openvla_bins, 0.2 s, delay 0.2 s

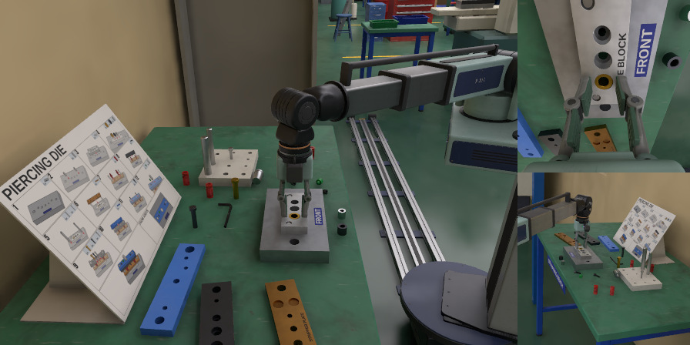R 77 79 889, 4 88 47, 100 0 -8, 31. Base. Camera 556, -4 -89 -46

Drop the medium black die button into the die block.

154 124 127 128 129 128 93 128 128 128
